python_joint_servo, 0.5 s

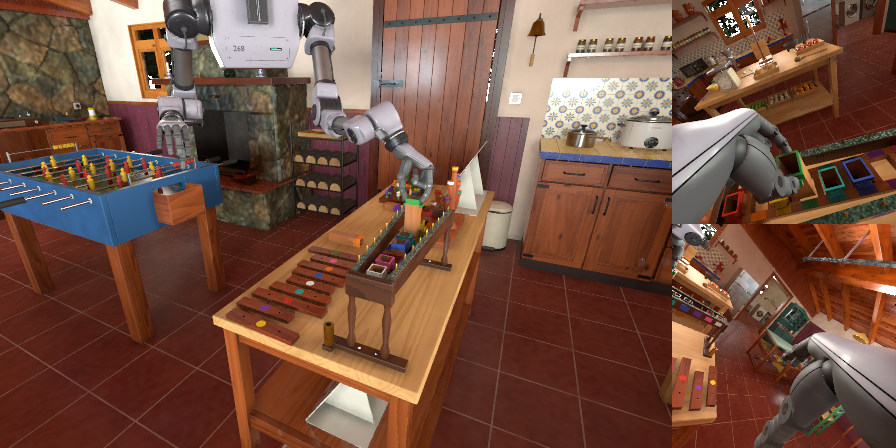R joints -43 6 139 0 -29 0, 329 -279 369, 50 -3 -87, 87 9 49, 96, tips 15 -12 123, 26 105 124, 5 106 125, -16 106 122, -40 102 103. L joints 28 -6 64 -31 -62 65, 648 267 287, 18 -15 -97, -62 -78 1, 17, tips 14 -24 125, 22 -68 126, 5 -45 65, -12 -42 58, -28 -39 52. Torso joints 711. Base. Camera 1394 -246 574, -86 34 -38, 37 93 -1
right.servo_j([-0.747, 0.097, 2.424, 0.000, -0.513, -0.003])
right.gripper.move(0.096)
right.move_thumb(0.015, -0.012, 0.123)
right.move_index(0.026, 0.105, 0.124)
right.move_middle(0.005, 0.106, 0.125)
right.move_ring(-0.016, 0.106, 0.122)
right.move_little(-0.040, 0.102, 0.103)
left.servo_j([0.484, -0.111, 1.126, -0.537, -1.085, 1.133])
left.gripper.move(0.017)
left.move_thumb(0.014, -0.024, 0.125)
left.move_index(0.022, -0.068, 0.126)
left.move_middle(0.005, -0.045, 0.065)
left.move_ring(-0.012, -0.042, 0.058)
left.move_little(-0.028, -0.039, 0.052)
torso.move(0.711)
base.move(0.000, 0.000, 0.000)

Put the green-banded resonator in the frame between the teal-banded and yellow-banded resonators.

right.servo_j([-0.747, 0.097, 2.424, 0.000, -0.512, -0.002])
left.servo_j([0.502, -0.094, 0.864, -0.607, -0.872, 1.286])
left.gripper.move(0.002)
left.move_thumb(0.016, -0.032, 0.123)
left.move_index(0.022, -0.061, 0.124)
left.move_ring(-0.012, -0.042, 0.057)
